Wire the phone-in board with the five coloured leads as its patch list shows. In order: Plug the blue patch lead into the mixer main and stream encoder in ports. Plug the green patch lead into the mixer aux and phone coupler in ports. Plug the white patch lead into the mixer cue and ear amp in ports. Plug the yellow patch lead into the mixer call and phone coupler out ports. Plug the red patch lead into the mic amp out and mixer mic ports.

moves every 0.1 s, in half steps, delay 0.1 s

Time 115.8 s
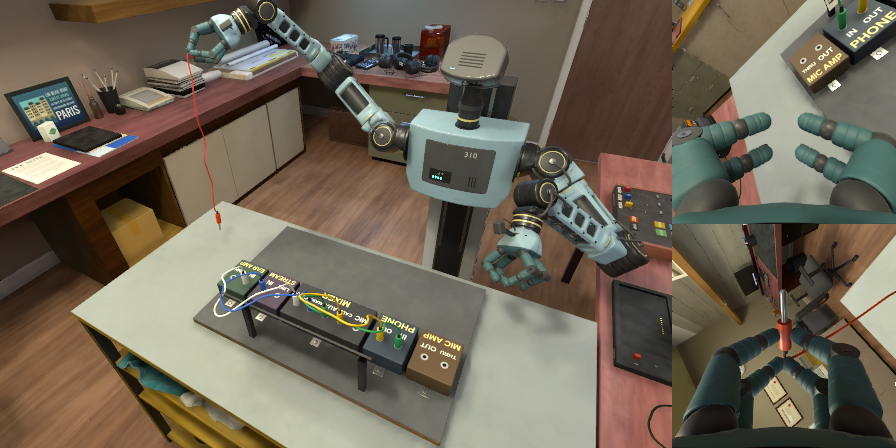C538 R402559518417539461551582474008t518489630i519513630m481504630r481494630e495590569 L585654387464564432452549572022t519519609i519481609m481481609r481519609e668663423

hold
hold
hold
hold
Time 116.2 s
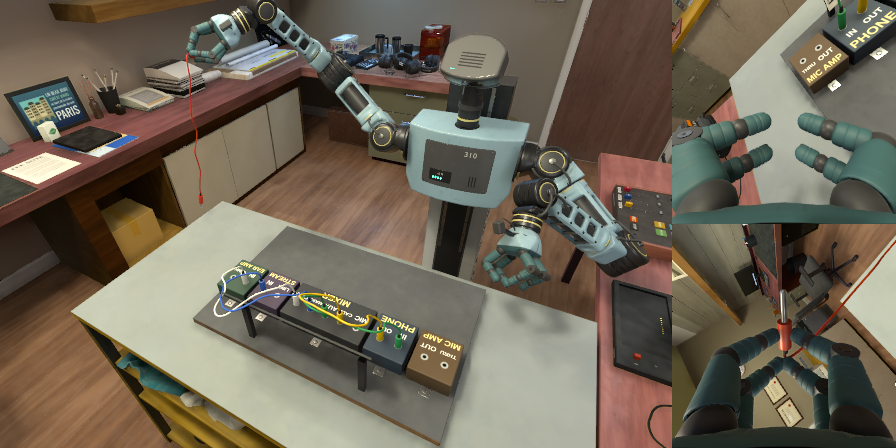C538 R402559518417539461551582474008t518489630i519513630m481504630r481494630e495590569 L585654387464564432452549572022t519519609i519481609m481481609r481519609e668663423

hold
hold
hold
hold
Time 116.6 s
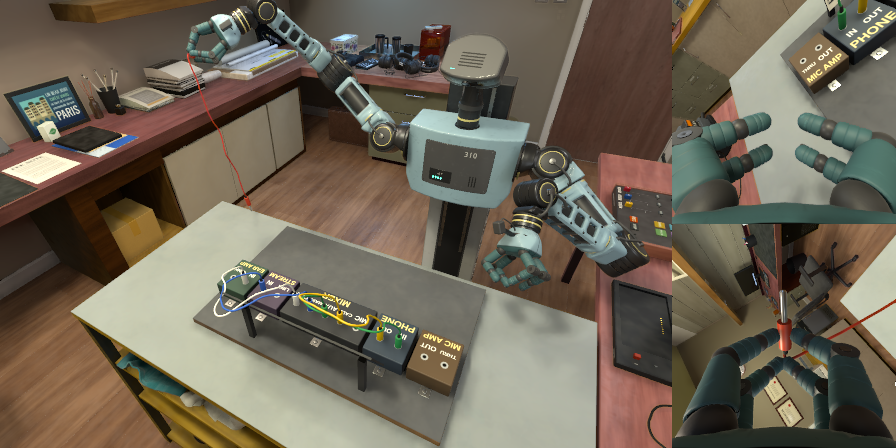C538 R402559518417539461551582474008t518489630i519513630m481504630r481494630e495590569 L585654387464564432452549572022t519519609i519481609m481481609r481519609e668663423

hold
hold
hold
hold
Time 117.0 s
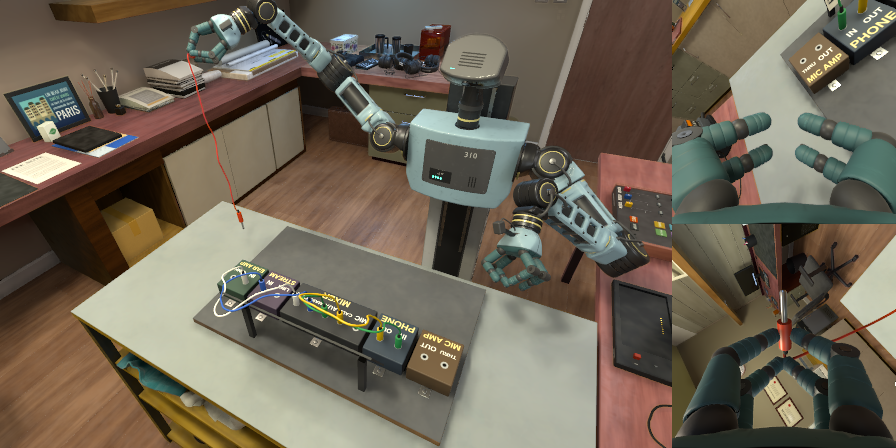C538 R402559518417539461551582474008t518489630i519513630m481504630r481494630e495590569 L585654387464564432452549572022t519519609i519481609m481481609r481519609e668663423

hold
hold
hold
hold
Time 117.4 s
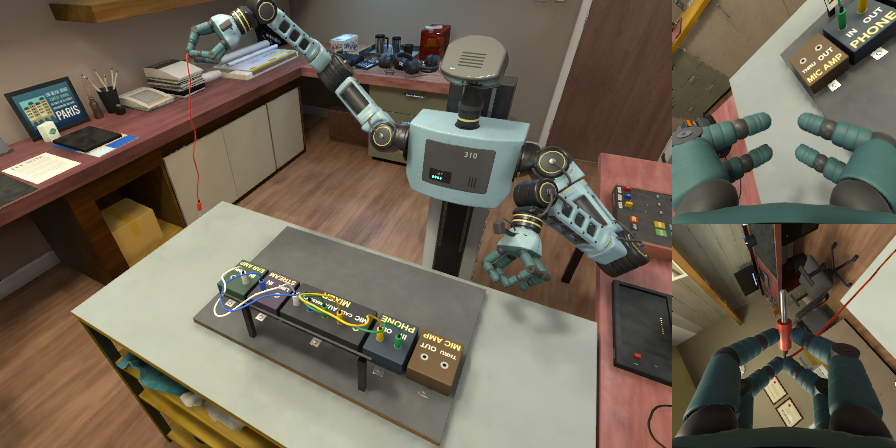C538 R402559518417539461551582474008t518489630i519513630m481504630r481494630e495590569 L585654387464564432452549572022t519519609i519481609m481481609r481519609e668663423

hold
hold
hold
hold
